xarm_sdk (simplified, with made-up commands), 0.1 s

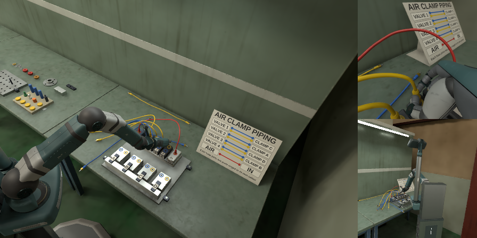R 688 297 87, 23 66 -72, 93 -37 -5, 2, tips 19 35 106, 18 58 109, 6 45 62. Base. Camera 421 -563 1156, 27 66 -70, 95 -30 9
arm.set_servo_cartesian([688.4, 297.4, 87.1, -175.9, -44.1, 65.1])
arm.set_gripper_position(16)
arm.move_thumb(18.7, 34.8, 106.3)
arm.move_index(18.3, 58.3, 109.1)
arm.move_middle(6.4, 44.8, 62.5)
base.move(0.0, 0.0, 0.0)

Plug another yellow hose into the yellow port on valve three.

arm.set_servo_cartesian([687.5, 297.0, 83.9, -175.5, -43.9, 64.8])
arm.set_gripper_position(2)
arm.move_thumb(19.0, 40.4, 104.1)
arm.move_index(19.8, 50.8, 104.9)
arm.move_middle(6.4, 44.7, 62.4)
base.move(-0.1, 0.0, 0.0)
